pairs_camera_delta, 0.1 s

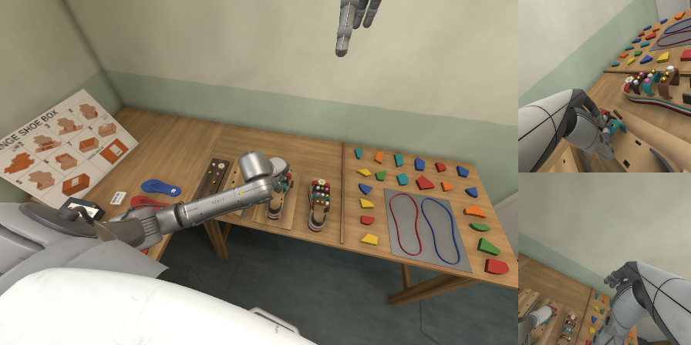R 139 -228 356, 0 62 78, 41 -72 56, 104, tips 9 -10 133, 25 112 135, 7 113 135, -11 113 131. L 72 39 828, 4 58 81, -63 65 -43, 3, tips 18 -37 122, 19 -64 124, 7 -48 68, -12 -47 60. Base. Head 24 52. Camera 763, 0 -62 -79

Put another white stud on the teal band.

R: position x=+0 y=+0 z=+0 rotation rx=-0.1 ry=+0.0 rz=+0.0 | L: position x=+1 y=-2 z=-1 rotation rx=+0.5 ry=+0.2 rz=+0.3 grip=+7 thumb thumb_x=-1 thumb_y=+7 thumb_z=+0 index index_x=-1 index_y=-7 index_z=-1 middle middle_x=+0 middle_y=+1 middle_z=+4 ring ring_x=+0 ring_y=+1 ring_z=+3 | base forward=+0 left=+0 turn_left=+0.0
